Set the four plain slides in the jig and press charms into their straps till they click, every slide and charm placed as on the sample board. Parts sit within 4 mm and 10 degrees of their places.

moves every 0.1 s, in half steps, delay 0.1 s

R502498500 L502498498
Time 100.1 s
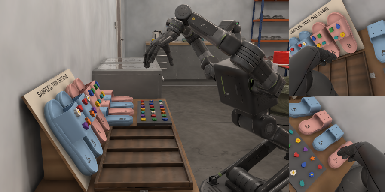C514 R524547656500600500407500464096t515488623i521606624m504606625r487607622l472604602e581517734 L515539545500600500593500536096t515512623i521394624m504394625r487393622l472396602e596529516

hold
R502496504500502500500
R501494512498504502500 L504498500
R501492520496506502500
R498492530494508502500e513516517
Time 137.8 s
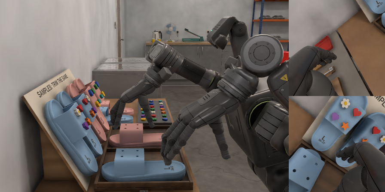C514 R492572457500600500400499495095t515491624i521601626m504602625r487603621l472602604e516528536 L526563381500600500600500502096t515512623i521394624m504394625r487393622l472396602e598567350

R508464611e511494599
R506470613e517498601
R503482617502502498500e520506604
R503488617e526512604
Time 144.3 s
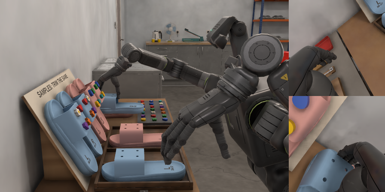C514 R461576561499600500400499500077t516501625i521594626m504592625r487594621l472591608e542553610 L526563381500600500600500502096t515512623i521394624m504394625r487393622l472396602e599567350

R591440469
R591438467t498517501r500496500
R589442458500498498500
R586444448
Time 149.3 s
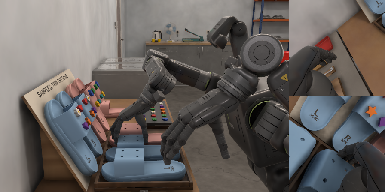C514 R489593470500600500400500495081t514498625i521595626m504593626r487595622l472592608e512538552 L526563381500600500600500502096t515512623i521394624m504394625r487393622l472396602e598567350

Rt500498500i500503500m500503500r500503500l500503499
Rt500494499i500504500m500508500r500507500l500507497
Ri500504500l500507497
Rt501496500l500508496
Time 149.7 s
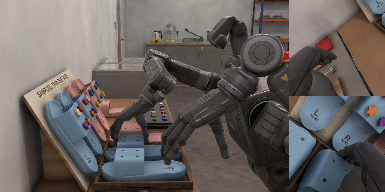C514 R489593470500600500400500495090t514494624i521600626m504599626r487600622l472596606e512538552 L526563381500600500600500502096t515512623i521394624m504394625r487393622l472396602e598567350

Ri500501500l500504498
hold
R502496502
R502494502
R502492502
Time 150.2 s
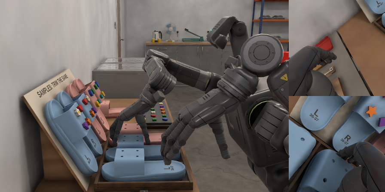C514 R489593470500600500400500495095t515492624i521602626m504602626r487603621l472602604e512538552 L526563381500600500600500502096t515512623i521394624m504394625r487393622l472396602e598567350

R502484502
R502472502e506484500
R501458516e509478513
R499450540e515478537
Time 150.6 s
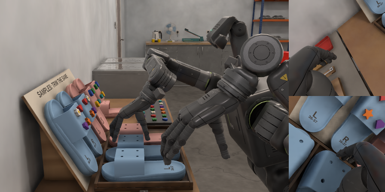C514 R489590470500600500400500495095t515492624i521602626m504602626r487603621l472602604e513536552 L526563381500600500600500502096t515512623i521394624m504394625r487393622l472396602e598567350

R497456572e519486568
R495474596e524498588
R494490610e528512604
R494496612e535518603
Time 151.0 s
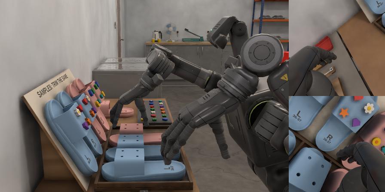C514 R488582484500600500400500495095t515492624i521602626m504602626r487603621l472602604e517533565 L526563381500600500600500502096t515512623i521394624m504394625r487393622l472396602e598567350

R494494612e543520603
R494494612e551520600
R496494612
R496496612
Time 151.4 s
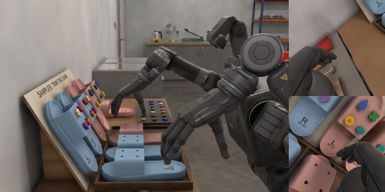C514 R486581507500600500400500495095t515492624i521602626m504602626r487603621l472602604e526538587 L526563381500600500600500502096t515512623i521394624m504394625r487393622l472396602e599567350

R496498612
R498498612500498500500
R494498612
R486498609e570530553
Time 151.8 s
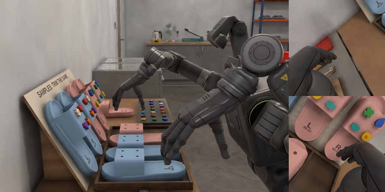C514 R485581530500600500400500495095t515492624i521602626m504602626r487603621l472602604e539545605 L526563381500600500600500502096t515512623i521394624m504394625r487393622l472396602e599567350

R474500606
R462500604
R451500601
R443500596
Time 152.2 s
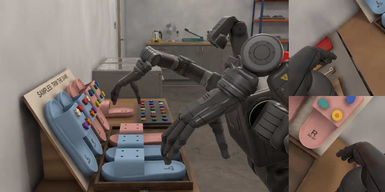C514 R479581553500600500400500494095t515492624i521602626m504602626r487603621l472602604e552552615 L526563381500600500600500502096t515512623i521394624m504394625r487393622l472396602e599567350

R439502590
R435502588e496502500
R432502585e486496493
R428500581
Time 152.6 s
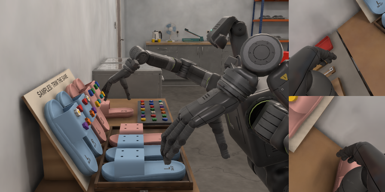C514 R466582572501600499400501494095t515492624i521602626m504602626r487603621l472602604e554554616 L526563381500600500600500502096t515512623i521394624m504394625r487393622l472396602e598567350

R430500579
R432500575
R445500562
R461500543
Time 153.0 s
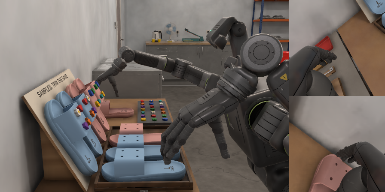C514 R450582589501600499400500494095t515492624i521602626m504602626r487603621l472602604e547554613 L526563381500600500600500502096t515512623i521394624m504394625r487393622l472396602e598567350

R478498524
R491496509
hold
hold
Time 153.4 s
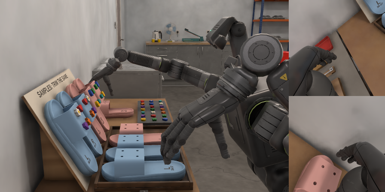C514 R445583596500600500400500494095t515492624i521602626m504602626r487603621l472602604e543554610 L526563381500600500600500502096t515512623i521394624m504394625r487393622l472396602e598567350

R502498498
hold
hold
R502498498
hold
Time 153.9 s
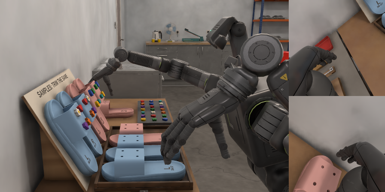C514 R444583596500600500400500494095t515492624i521602626m504602626r487603621l472602604e543554610 L526563381500600500600500502096t515512623i521394624m504394625r487393622l472396602e598567350

hold
hold
R500510500
R500524500
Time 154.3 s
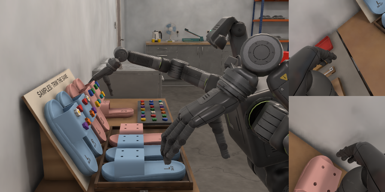C514 R444583595500600500400500494095t515492624i521602626m504602626r487603621l472602604e543554610 L526563381500600500600500502096t515512623i521394624m504394625r487393622l472396602e598567350

R502540502500498500500
R502548502
R502542500
R502532500e502502502
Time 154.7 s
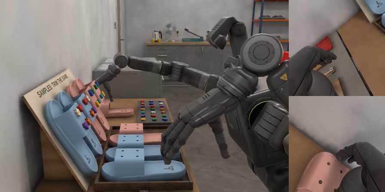C514 R444592596500600500400500493095t515492624i521602626m504602626r487603621l472602604e544557611 L526563381500600500600500502096t515512623i521394624m504394625r487393622l472396602e598567350

R502516500e500498500
hold
hold
hold
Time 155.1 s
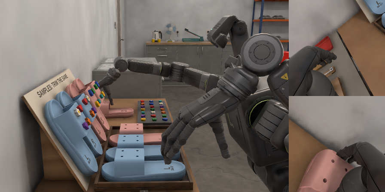C514 R444595596500600500400500493095t515492624i521602626m504602626r487603621l472602604e545558612 L526563381500600500600500502096t515512623i521394624m504394625r487393622l472396602e599567350

Rt500504500i500498500m500498500r501497500l500498501
Rt500509500i500493500m500492500r501491500l500494503
Rt500511500i500489500m500489500r500488500l500491504
Rt500502501i500500499m500500499r500495500l500496502
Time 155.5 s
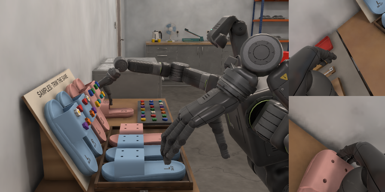C514 R444595596500600500400500493084t515498624i521597626m504597626r488597621l472598606e545558612 L526563381500600500600500502096t515512623i521394624m504394625r487393622l472396602e599567350

Rt500508501i500498501m500501500r500499500l500498501
Rt500516501i500496501m499500500r500498500
Rt500521500i500491501m500496500
Rt500517500i500490501r500496501
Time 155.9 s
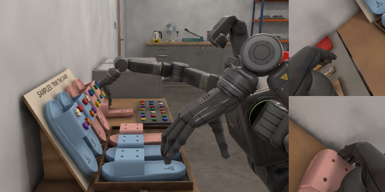C514 R444595596500600500400500493079t516502625i521596626m504596625r487596621l472595607e545558612 L526563381500600500600500502096t515512623i521394624m504394625r487393622l472396602e599567350

Rt500517500i500488501m500495500r500495501l501498501
hold
Rt499517500m500496500
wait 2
R502482500
R506466498
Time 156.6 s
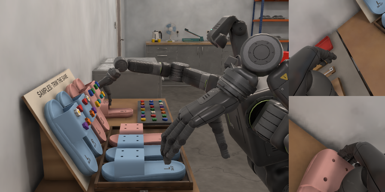C514 R444595596500600500400500493077t516502625i521595626m504594625r487595622l473592608e545558612 L526563381500600500600500502096t515512623i521394624m504394625r487393622l472396602e599567350

R519452483
R537450467
R556460448500502500500
R571474435
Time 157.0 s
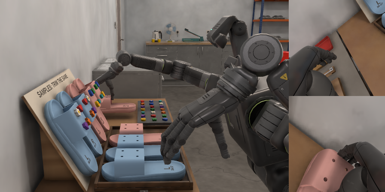C514 R449586591500600500400500494077t516502625i521595626m504594625r487595622l473592608e547556613 L526563381500600500600500502096t515512623i521394624m504394625r487393622l472396602e599567350

R577484429
R579486428
R577486429500502498500
R576486427e518490507
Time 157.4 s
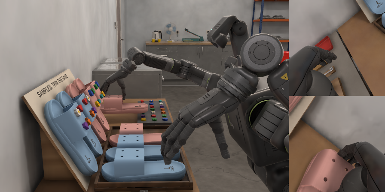C514 R465583576499600500400499495077t516502625i521595626m504594625r487595622l473592608e555556617 L526563381500600500600500502096t515512623i521394624m504394625r487393622l472396602e599567350

R572488423e508488505
R568492419e500488498
R560498414498502498500e485486491
R553498408e471478482
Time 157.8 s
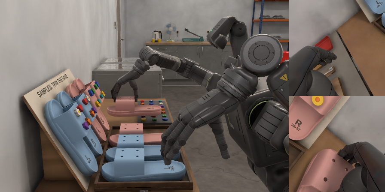C514 R480581560499600500400499496077t516502625i521595626m504594625r487595622l473592608e557554618 L526563381500600500600500502096t515512623i521394624m504394625r487393622l472396602e598567350

R541506403e454476473
R529512402e441474462
R515516407500502498500e435474457
R504518416e435478453
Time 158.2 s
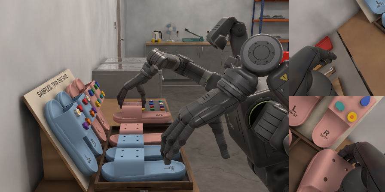C514 R488583540500600500400500497077t516502625i521595626m504594625r487595622l473592608e548549613 L526563381500600500600500502096t515512623i521394624m504394625r487393622l472396602e598567350

R499516436e447486458
R497510460e468492472
R499504482
hold
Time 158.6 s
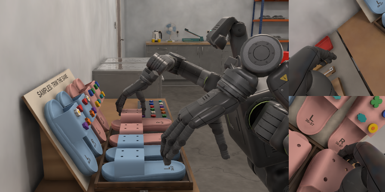C514 R487587527500600500400500497077t516502625i521595626m504594625r487595622l473592608e538546604 L526563381500600500600500502096t515512623i521394624m504394625r487393622l472396602e598567350

Rt499518500r501496500
hold
R500498500
hold
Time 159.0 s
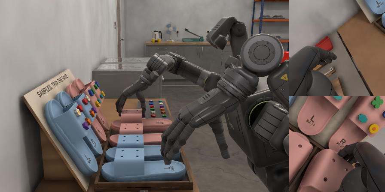C514 R487587527500600500400500497077t515502625i521595626m504594625r488595621l473592608e537546604 L526563381500600500600500502096t515512623i521394624m504394625r487393622l472396602e598567350

R502504502
R506514504500498500500
R506524504
R504526502
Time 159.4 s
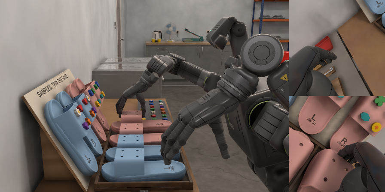C514 R488589527500600500400500497077t515502625i521595626m504594625r488596621l473592608e537547604 L526563381500600500600500502096t515512623i521394624m504394625r487393622l472396602e598567350

R502520502
hold
hold
R502498500
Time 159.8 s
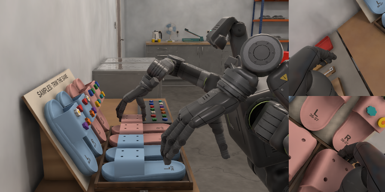C514 R488593527500600500400500496077t515502625i521595626m504594625r488595621l473592608e537549604 L526563381500600500600500502096t515512623i521394624m504394625r487393622l472396602e598567350

hold
Rt500509500i500495501m500499500r500498500
Rt501500500i500500501m500500501r500499500
Rt500499500i500501500m500501500r500501500l500501500
Rt500499500i500501500m500502500r500502500l500502499
Rt500499501i500502500m500503500r500503500l500503499
Rt500498501i500503500m500503500r500503500
Rt500493500i500504500m500506500r500506500l500507497
Rl499507496
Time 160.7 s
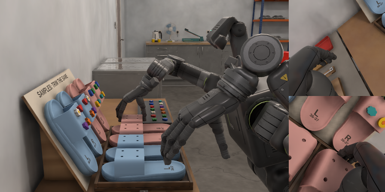C514 R488593527500600500400500497085t515499625i521599626m504597626r488599621l473594607e537549604 L526563381500600500600500502096t515512623i521394624m504394625r487393622l472396602e598567350

Rt500495499r500503500
hold
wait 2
R502496502
R502494502
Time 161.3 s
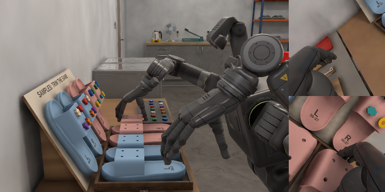C514 R488593527500600500400500496095t515492624i521602625m504602626r487603621l473598606e537549604 L526563381500600500600500502096t515512623i521394624m504394625r487393622l472396602e598567350

R502484502
R502472502
R501458514
R499446538
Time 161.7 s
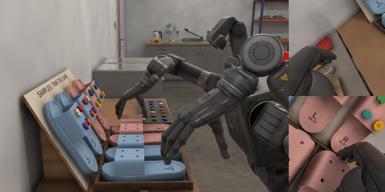C514 R488589528500600500400500496095t515492624i521602626m504602626r487603621l473598606e537548604 L526563381500600500600500502096t515512623i521394624m504394625r487393622l472396602e598567350

R505454567e553498538
R518476590
R529498600
R536508605500502500500
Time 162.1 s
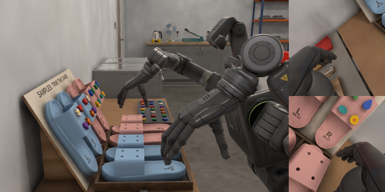C514 R489582542500600500400500497095t515492624i521602626m504602626r487603621l473598606e547548611 L526563381500600500600500502096t515512623i521394624m504394625r487393622l472396602e598567350

R541512601
R543512599500502500500
R543510597
R545512600500502500500
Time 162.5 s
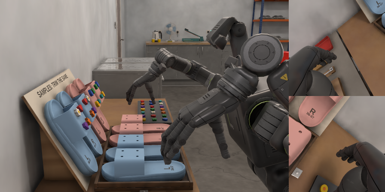C514 R497584564500600500400500498095t515492624i521602626m504602626r487603621l473598606e568558622 L526563381500600500600500502096t515512623i521394624m504394625r487393622l472396602e598567350

R545512596
R542512589
R535510575
R524506554500502500500
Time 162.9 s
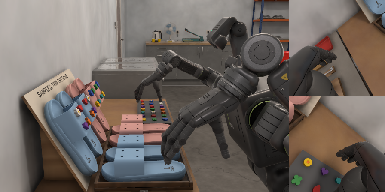C514 R506587583500600500400500498095t515492624i521602626m504602626r487603621l473598606e589568625 L526563381500600500600500502096t515512623i521394624m504394625r487393622l472396602e598567350

R514502531
R507500513
R502500502
hold
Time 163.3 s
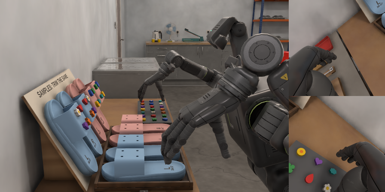C514 R509588589500600500400500499095t515492624i521602626m504602626r487603621l473598606e597571625 L526563381500600500600500502096t515512623i521394624m504394625r487393622l472396602e598567350

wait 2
B499501500
B491505500
B479511499
B468516499
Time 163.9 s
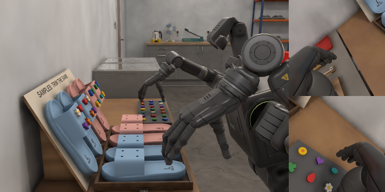C514 R510589588500600499400500499095t515492624i521602626m504602626r487603621l473598606e598571624 L527563380501600500600499502096t515512623i521394624m504394625r487393622l472396602e600567349

B466518499
B473514500
B488507500
hold
